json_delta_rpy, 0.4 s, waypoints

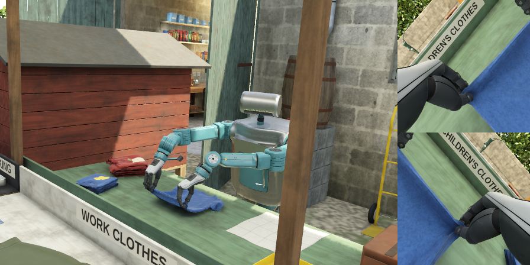R 752 -124 66, 6 1 -100, 98 19 6, 0, tips 16 42 123, 19 57 125, 4 55 124. L 754 105 67, 6 -1 -100, -98 20 -6, 0, tips 18 -43 123, 22 -57 126, 4 -54 124. Base. Camera 1865 1278 718, -69 -69 -20, -72 69 6

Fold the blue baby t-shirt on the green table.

{"right": {"position": {"x": 30.9, "y": -0.6, "z": -22.0}, "rotation": {"roll": -0.2, "pitch": -0.4, "yaw": -0.7}, "thumb": {"thumb_x": 1.9, "thumb_y": 21.6, "thumb_z": -10.0}, "index": {"index_x": 0.7, "index_y": -18.4, "index_z": -8.0}, "middle": {"middle_x": 0.0, "middle_y": -5.9, "middle_z": -3.3}}, "left": {"position": {"x": 31.2, "y": -0.1, "z": -22.4}, "rotation": {"roll": 0.3, "pitch": -0.4, "yaw": 0.8}, "grip": 0.01, "thumb": {"thumb_x": 0.3, "thumb_y": -20.9, "thumb_z": -10.4}, "index": {"index_x": -2.5, "index_y": 18.2, "index_z": -7.6}, "middle": {"middle_x": 0.4, "middle_y": 7.0, "middle_z": -3.5}}, "base": {"forward": 0.1, "left": 0.0, "turn_left": 0.0}}
